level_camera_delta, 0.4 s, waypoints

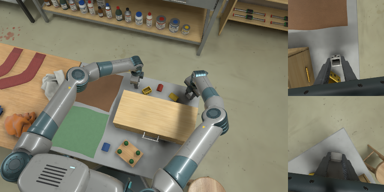R 307 1249 549, 0 100 0, 57 0 -82, 37. L -46 1233 626, 0 100 0, 22 0 98, 34. Base. Camera 1265, 0 92 40, 100 0 0

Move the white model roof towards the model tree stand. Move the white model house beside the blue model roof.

R498396488500500500495 L496397489500500500495 B500500500
